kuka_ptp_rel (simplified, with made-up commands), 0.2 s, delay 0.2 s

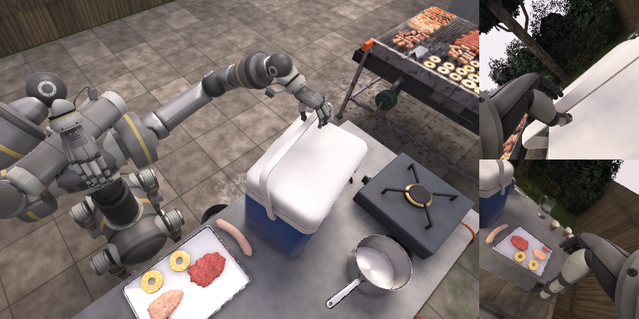R joints 161 12 -63 101 -70 115 -83, 362 50 462, 0 0 -100, 100 0 0, 81, tips 13 -10 103, 18 89 104, 3 90 105, -11 90 102, -24 88 86. L joints 43 103 12 76 92 -69 3, 527 633 410, 35 10 -93, -90 -26 -36, 37, tips 13 -15 105, 18 -63 106, 4 -67 105, -10 -62 102, -23 -64 92. Torso joints 190. Camera 873 84 1047, -46 36 -81, 58 81 3

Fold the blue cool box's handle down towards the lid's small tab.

R: PTP_REL {A1 0.24, A2 0.04, A3 0.11, A4 0.16, A5 0.28, A6 0.02, A7 0.25}
L: PTP_REL {A1 2.87, A2 -12.02, A3 12.10, A4 5.42, A5 -12.36, A6 -10.62, A7 -3.85}
L: GRIP(19.4)
L: SET_thumb({thumb_x -1.0, thumb_y 18.5, thumb_z 4.5})
L: SET_index({index_x 0.0, index_y -9.4, index_z 1.1})
L: SET_middle({middle_x 0.0, middle_y -4.3, middle_z 1.3})
L: SET_ring({ring_x -1.0, ring_y -0.2, ring_z 0.0})
L: SET_little({little_x 0.0, little_y 1.4, little_z -0.1})
